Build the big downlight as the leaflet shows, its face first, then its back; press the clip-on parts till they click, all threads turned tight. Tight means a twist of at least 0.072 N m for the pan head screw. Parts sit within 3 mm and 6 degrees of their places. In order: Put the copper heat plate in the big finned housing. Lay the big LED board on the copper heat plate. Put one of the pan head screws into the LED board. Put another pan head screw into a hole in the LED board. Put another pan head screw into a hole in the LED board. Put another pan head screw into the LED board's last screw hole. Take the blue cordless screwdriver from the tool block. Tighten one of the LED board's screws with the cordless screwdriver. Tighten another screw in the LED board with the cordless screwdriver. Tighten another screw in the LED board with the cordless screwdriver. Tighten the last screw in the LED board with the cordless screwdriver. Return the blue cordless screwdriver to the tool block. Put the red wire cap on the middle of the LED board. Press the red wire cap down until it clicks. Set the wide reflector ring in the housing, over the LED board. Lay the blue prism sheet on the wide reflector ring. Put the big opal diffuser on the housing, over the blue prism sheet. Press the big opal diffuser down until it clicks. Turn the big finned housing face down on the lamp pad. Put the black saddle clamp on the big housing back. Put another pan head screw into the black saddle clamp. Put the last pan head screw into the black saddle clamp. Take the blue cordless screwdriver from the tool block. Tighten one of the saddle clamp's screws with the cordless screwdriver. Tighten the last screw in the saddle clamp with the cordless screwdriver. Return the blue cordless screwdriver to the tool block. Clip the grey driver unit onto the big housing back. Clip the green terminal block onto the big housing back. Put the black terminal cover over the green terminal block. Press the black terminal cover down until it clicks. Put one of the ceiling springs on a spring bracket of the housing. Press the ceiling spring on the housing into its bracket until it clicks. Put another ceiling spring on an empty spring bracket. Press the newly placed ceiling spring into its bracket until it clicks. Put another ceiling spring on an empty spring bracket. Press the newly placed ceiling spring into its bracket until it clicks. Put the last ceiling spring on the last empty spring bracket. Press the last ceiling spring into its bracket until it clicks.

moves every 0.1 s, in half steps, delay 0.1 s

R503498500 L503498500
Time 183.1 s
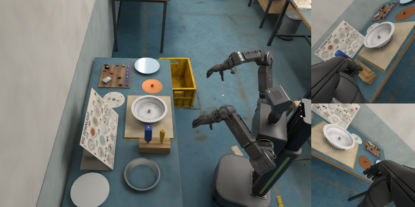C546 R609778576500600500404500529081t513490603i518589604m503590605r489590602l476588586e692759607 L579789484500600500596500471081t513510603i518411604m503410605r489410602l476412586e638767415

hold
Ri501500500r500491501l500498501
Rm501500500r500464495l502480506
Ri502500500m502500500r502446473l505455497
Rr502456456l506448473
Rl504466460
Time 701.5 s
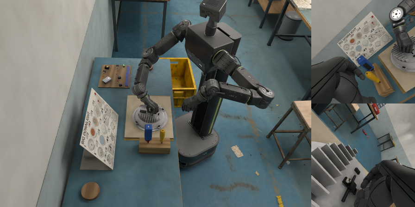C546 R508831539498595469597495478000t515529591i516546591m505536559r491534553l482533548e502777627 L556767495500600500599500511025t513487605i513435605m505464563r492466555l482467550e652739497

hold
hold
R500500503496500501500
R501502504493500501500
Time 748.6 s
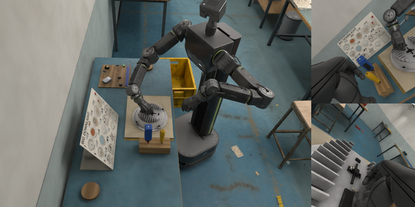C546 R499832541502599488592493460007t514525591i515553592m505537562r492534555l482533550e502771619 L556767495500600500599500511025t513487605i513435605m505464563r492466555l482467550e652739497

R499498504486486506500m500500499r500500499l500500499
R500498506479480507500m500500501r500501500l501500500
R499500504477478509500m500500499r500500499l501500499
R499500504475478509500m500500498r500500498
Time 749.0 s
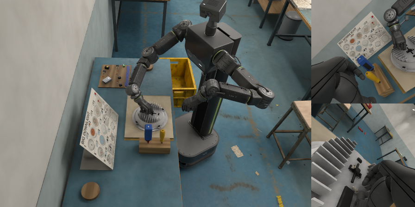C546 R499832541500598478595493470005t514527590i515552591m505537562r492534555l482533549e501772621 L556767495500600500599500511025t513487605i513435605m505464563r492466555l482467550e652739497

R499502504476478510500r500500498l500500499
R499500504479480507500t500500501m500500501r500500501l500500501e496500510
R499500504483486506500
R499498504490492504500
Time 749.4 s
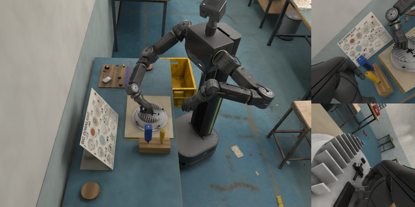C546 R498832540499594466598494482004t514527590i515552591m505537561r492534555l482533549e501773623 L556767495500600500599500511025t513487605i513435605m505464563r492466555l482467550e652739497

R501500504494496503500m500500501
hold
hold
R500498503
hold
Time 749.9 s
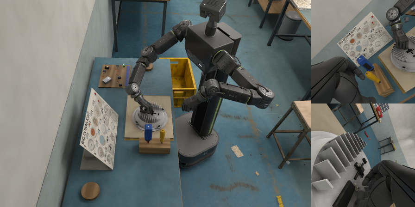C546 R498832540499593464599495484004t514527591i515552591m505536562r492534555l482533550e500773624 L556767495500600500599500511025t513487605i513435605m505464563r492466555l482467550e652739497

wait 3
R503502503
R503506503
R501508504
R501506504
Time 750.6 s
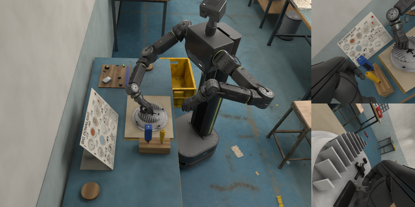C546 R499833540499593464599495484004t514527591i515552591m505536562r492534555l482533550e501773624 L556767495500600500599500511025t513487605i513435605m505464563r492466555l482467550e652739497

R501504504
hold
R500502503
R500502503
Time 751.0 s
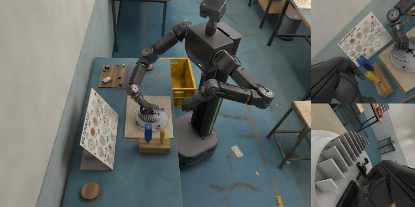C546 R498834541499593464599495484004t514527591i515552591m505536562r492534555l482533550e501773624 L556767495500600500599500511025t513487605i513435605m505464563r492466555l482467550e652739497

R500504503
hold
R503502503
R503504503
hold
R500498503t501499500
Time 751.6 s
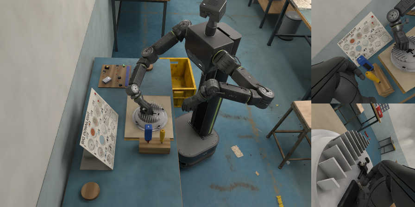C546 R499835541499593464599495484004t514527590i515552591m505536562r492534555l482533550e501774623 L556767495500600500599500511025t513487605i513435605m505464563r492466555l482467550e652739497

Ri500500501
Rt501499501
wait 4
Ri500500499
Rt500502500i500497499
Rt500505500i501495500
hold
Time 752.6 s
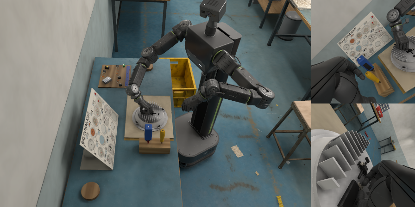C546 R498835541499593464599495484002t515529590i515550592m505536562r492534555l482533550e501774624 L556767495500600500599500511025t513487605i513435605m505464563r492466555l482467550e652739497

Ri501495500
R501500504t500500499i500499499
Rm500500498r500500499l500500499
Rr500500498l500500498
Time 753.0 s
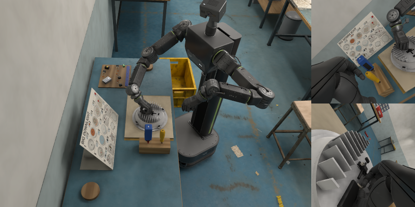C546 R498835541499593464599495484000t514529590i516548591m505537562r492534555l482533550e501774624 L556767495500600500599500511025t513487605i513435605m505464563r492466555l482467550e652739497

Rt501502499i500498499m500500498
Ri500498500r500501498
R503496503m500500499
hold
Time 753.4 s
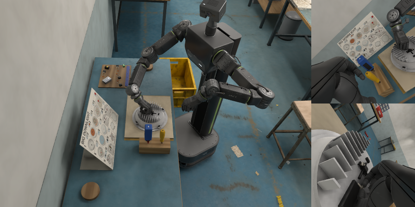C546 R499835541499593464599495484000t515530590i515548592m505537560r492534553l482533548e501774624 L556767495500600500599500511025t513487605i513435605m505464563r492466555l482467550e652739497

R501494501
R500490503
R500488503
R500488503
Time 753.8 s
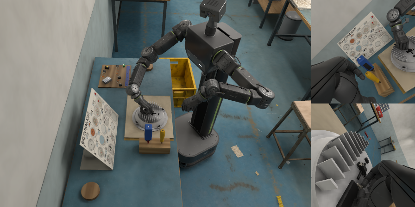C546 R498834541499593464599495484000t515530590i515548592m505537559r492535553l482533548e501773624 L556767495500600500599500511025t513487605i513435605m505464563r492466555l482467550e652739497

R500490503
R503492503
R503494503
hold
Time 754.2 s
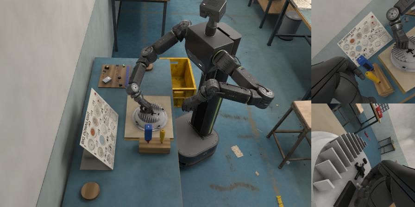C546 R499833541499593464599495484000t515530590i515548592m505537559r492535553l482533548e500773625 L556767495500600500599500511025t513487605i513435605m505464563r492466555l482467550e652739497

hold
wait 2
Re510514496
Re517526494
Re523534494
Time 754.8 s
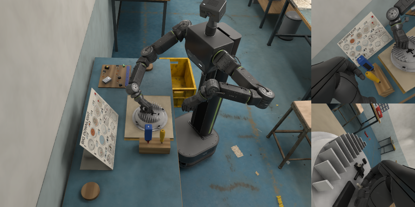C546 R499832541499593464599495484000t515530590i515548592m505537559r492535553l482533548e501775625 L556767495500600500599500511025t513487605i513435605m505464563r492466555l482467550e652739497

R500496503501504499500
R501490504501510499500
R503482506500518500500
R504476510500526500500e479500538
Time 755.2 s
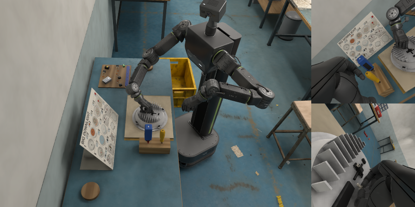C546 R499832541498593464598494481000t515530590i515548592m505537559r492535553l482533548e502778626 L556767495500600500599500511025t513487605i513435605m505464563r492466555l482467550e652739497

R509472514500530500500e476496550
R511472520501534499500
R516474524501536499500
R518478527501538499500
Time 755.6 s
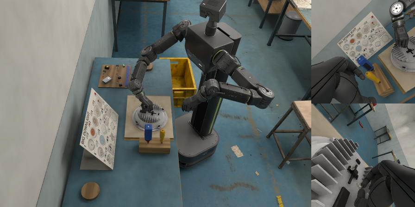C546 R500827543492594466593495463000t515530590i515548592m505537559r492535553l482533548e499778636 L556767495500600500599500511025t513487605i513435605m505464563r492466555l482467550e652739497

R518482530501538499500
R520484531501538496500
R520488531501536496500
R520490531500536497500
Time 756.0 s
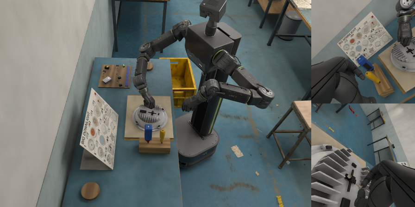C546 R502824547485594470582495443000t515530590i515548592m505537559r492535553l482533548e497778646 L556767495500600500599500511025t513487605i513435605m505464563r492466555l482467550e652739497

R521492532501536499500
R521494532501538499500
R521496532500538497500
R521498532500536497500
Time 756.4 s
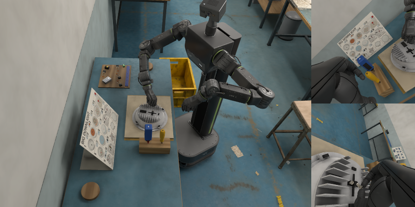C546 R505823553480595475568495427000t515530590i515548592m505537559r492535553l482533548e497779654 L556767495500600500599500511025t513487605i513435605m505464563r492466555l482467550e652739497

R521498532500536497500
R520498531500536497500
R518500532500538497500
R520502531501538499500
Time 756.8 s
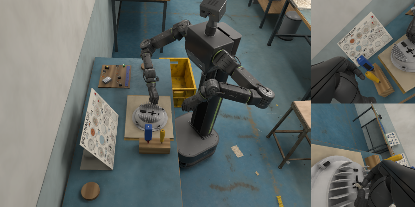C546 R509823558476595479551494414000t515530590i515548592m505537559r492535553l482533548e499782660 L556767495500600500599500511025t513487605i513435605m505464563r492466555l482467550e652739497

R518504532501538499500
R520504531501538499500
R520504531500538497500
R520504531500538497500
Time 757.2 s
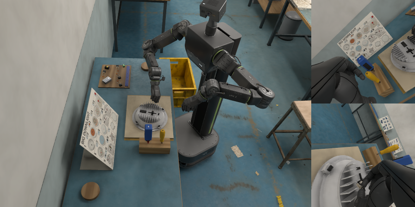C546 R512824563473595486530494405000t515530590i515548592m505537559r492535553l482533548e503788664 L556767495500600500599500511025t513487605i513435605m505464563r492466555l482467550e652739497

R518504532500538497500
R518506532500538497500e527526516
R518506532499538499500
R518506530500538500500
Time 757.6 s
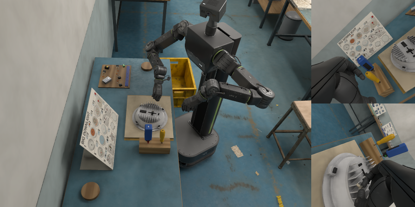C546 R515825568473596492508494401000t515530590i515548592m505537559r492535553l482533548e508792668 L556767495500600500599500511025t513487605i513435605m505464563r492466555l482467550e652739497

R518508530500538500500
R518508530501538499500
R520510531500538497500
R518510532500536497500
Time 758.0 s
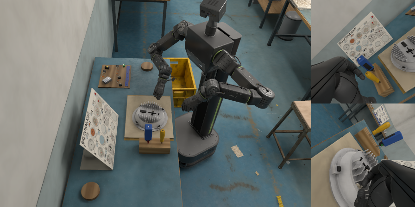C546 R518826573472596498486494401000t515530590i515548592m505537559r492535553l482533548e514797669 L556767495500600500599500511025t513487605i513435605m505464563r492466555l482467550e652739497

R518510527499534499500e583558507
R523504517496532499500e677596495
R517510525499534499500e757606485
R514516537503538500500e740572485
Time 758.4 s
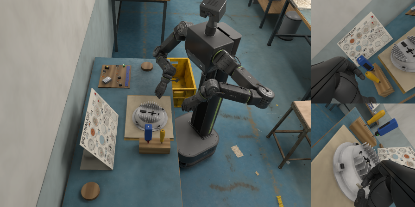C546 R521827576475597501467492406000t515530590i515548592m505537559r492535553l482533548e537811669 L556767495501600500599499511025t513487605i513435605m505464563r492466555l482467550e652739497

R511522545504540501500e673532491
R513522538504540501500
R513520533501540501500
R513518530500538500500e571498497
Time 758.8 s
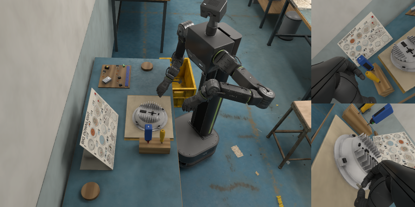C546 R524831583476597508447494416000t515530590i515548592m505537559r492535553l482533548e561815668 L556767495500600500599500511025t513487605i513435605m505464563r492466555l482467550e651739497

R516518527499538499500e575496496
R516518527499538499500e586492490
R516520527500538500500e593488483
R516520527499538501500e598484479
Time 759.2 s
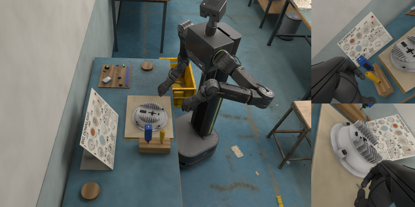C546 R526834587480597512429494430000t515530590i515548592m505537559r492535553l482533548e575814667 L556767495500600500599500511025t513487605i513435605m505464563r492466555l482467550e652739497

R514522525499538501500e590480477
R513524524500538500500e568482483
R513526521500538500500i500499499e535490490
R511530520499538499500e514496494
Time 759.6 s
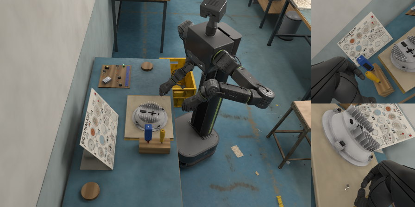C546 R528838591483597516415494447000t515531589i516546591m505537559r492535553l482533548e587811664 L556767495500600500599500511025t513487605i513435605m505464563r492466555l482467550e651739497

R507528516497534500500t499502501i500497500m500500503r500499503l500500502e507500496
R504518510t499503501i500496501
Rt499504501
Rt500504500
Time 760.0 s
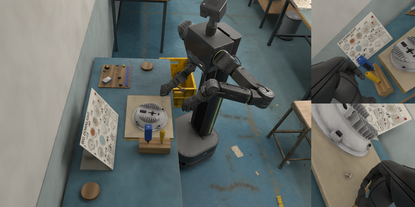C546 R530842593486597517407493463000t514533590i516544592m505536562r492534555l482533550e588811664 L556767495500600500599500511025t513487605i513435605m505464563r492466555l482467550e651739497

Rt500501499i500498499
Rt501501499i501497498m500500499r500500499l500500499
Rt501501499m500500498r500500498l500500498
hold
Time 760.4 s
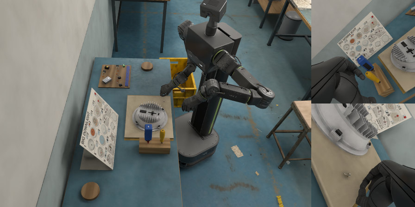C546 R530842593486597517407493463000t514534591i516543592m506536562r492534555l482533549e588811663 L556767495500600500599500511025t513487605i513435605m505464563r492466555l482467550e651739497

R500498503m500500498r500500498 L500496503
R500488503t500502499r500501499e500490500 L500488503e500490500
R500472503e500474500 L500472503e500474500
R500454503e501458499 L500454503e500458500
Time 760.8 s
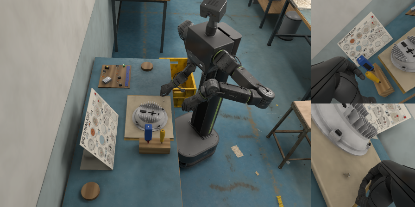C546 R530841593486597517407493463000t515534590i516543592m506536559r492534553l482533548e588809663 L556766495500600500599500511025t513487605i513435605m505464563r492466555l482467550e651738497

R500440503e501450496 L501438504e500448500
R501438501e501448496 L501436504e500446500
R501442501e500448497 L501440504e500448500
R501446501r500500499e501448499 L500444503e500448500
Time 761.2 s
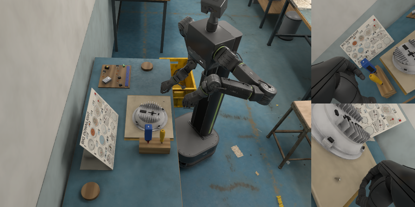C546 R530831593486597517407493463000t514534590i516543592m506536559r492534553l482533548e588801663 L556756495500600500599500511025t513487605i513435605m505464563r492466555l482467550e651729497

R500448503e500448500 L500448503e500450500
R500448503e500448500 L500448503e500448500
R500448503e500448500 L500448503e501448501
R500452503e500448500 L500452503e501450501
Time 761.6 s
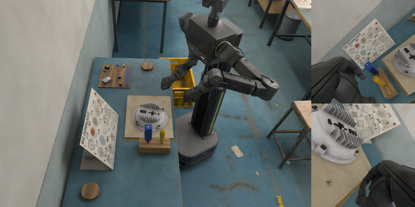C546 R530822593486597517407493463000t514534590i516543592m506536559r492534552l482533548e588792663 L556747495500600500599500511025t513487605i513435605m505464563r492466555l482467550e651720497

R500464503e499450501 L500462503e504456501
hold
hold
hold
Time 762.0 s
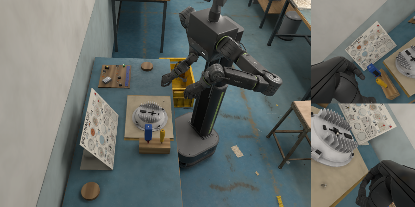C546 R530817593486597517407493463000t514534590i516543592m506536559r492534552l482533548e588786664 L556742495500600500599500511025t513487605i513435605m505464563r492466555l482467550e651714497

hold
B500501499
B502504496
B504510492
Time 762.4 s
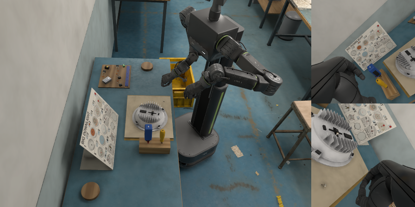C546 R530817593486597517407493463000t514534590i516543592m506536559r492534552l482533548e588786663 L555742495500600500599500510025t513487605i513435605m505464563r492466555l482467550e651714496

B507518486
B510525480
B512531475
B514536470
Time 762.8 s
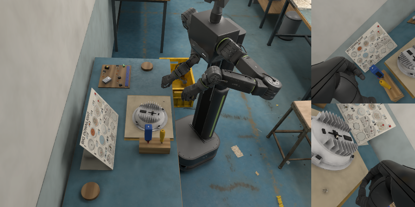C546 R530817587487598518405493469000t514534590i516543592m506536559r492534552l482533548e592786653 L550742488500600500600500505025t513487605i513435605m505464563r492466555l482467550e646714483

B517541465
B519546462
L499500501 B521551459
B523554455
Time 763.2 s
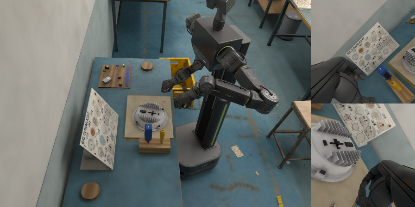C546 R530817574489598519402493480000t514534590i516543592m506536559r492534552l482533548e599786633 L538742473500600500600500493025t513487605i513435605m505464563r492466555l482467550e633714458

B524557452
B525559451
B526560450
B526560449
